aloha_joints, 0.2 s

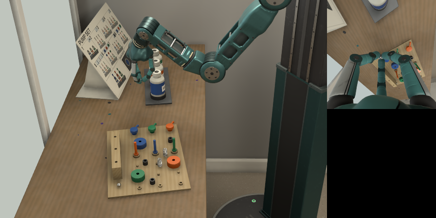R joints 41 28 102 -28 -98 -144, 400 -343 175, 3 0 -100, -3 100 0, 7, tips 0 -13 152, 8 5 151, -11 7 152. Torso joints 778. Base. Camera 1084 1072 1094, -40 -73 -56, -86 51 -5
[0.716, 0.483, 1.775, -0.485, -1.705, -2.511, 0.05, 0.000, -0.013, 0.152, 0.008, 0.005, 0.151, -0.011, 0.007, 0.152, 0.778, 0.000, 0.000, 0.000]

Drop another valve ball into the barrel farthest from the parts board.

[0.835, 0.511, 1.740, -0.442, -1.670, -2.578, 0.00, 0.000, -0.001, 0.145, -0.005, -0.003, 0.143, 0.005, -0.003, 0.142, 0.778, 0.000, 0.000, 0.000]
